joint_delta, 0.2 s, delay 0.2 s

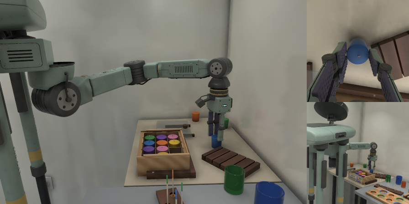R joints -37 96 86 93 84 94 130, 759 -96 57, 0 0 -100, -13 -99 0, 37. Torso joints 619. Base. Camera 299 -712 386, 32 91 -26, 94 -34 -4

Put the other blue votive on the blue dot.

R504543459482457541504494 B500500500
